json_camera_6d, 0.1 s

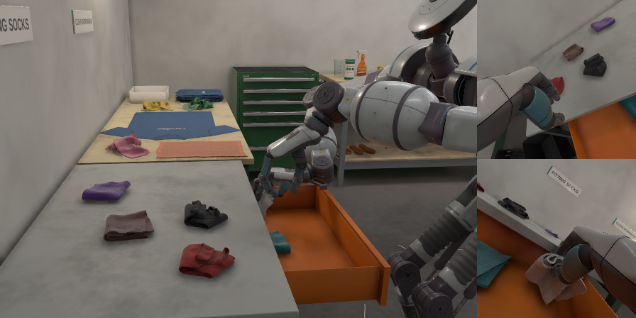R 85 144 1648, -65 74 15, -75 -60 -29, 7, tips 22 44 152, 30 72 154, 5 72 154. L 116 73 1164, 0 95 30, 98 -6 19, 34, tips 21 -31 153, 30 -85 154, 6 -85 155. Base. Camera 1394, 1 -95 -30
{"right": {"position": [0.085, 0.144, 1.648], "rotation": [0.123, 0.298, -0.947, -0.749, -0.598, -0.285], "gripper": 0.007, "thumb": [0.022, 0.044, 0.152], "index": [0.030, 0.072, 0.154], "middle": [0.005, 0.072, 0.154]}, "left": {"position": [0.116, 0.073, 1.164], "rotation": [-0.198, -0.293, 0.935, 0.980, -0.057, 0.190], "gripper": 0.034, "thumb": [0.021, -0.031, 0.153], "index": [0.030, -0.085, 0.154], "middle": [0.006, -0.085, 0.155]}, "base": [0.000, 0.000, 0.000]}

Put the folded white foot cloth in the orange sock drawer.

{"right": {"position": [0.096, 0.151, 1.651], "rotation": [0.122, 0.298, -0.947, -0.766, -0.578, -0.281], "gripper": 0.000, "thumb": [0.023, 0.053, 0.150], "index": [0.029, 0.064, 0.152], "middle": [0.006, 0.070, 0.153]}, "left": {"position": [0.117, 0.073, 1.164], "rotation": [-0.198, -0.293, 0.935, 0.980, -0.057, 0.190], "gripper": 0.034, "thumb": [0.022, -0.031, 0.153], "index": [0.030, -0.085, 0.154], "middle": [0.006, -0.085, 0.155]}, "base": [0.000, 0.000, 0.000]}
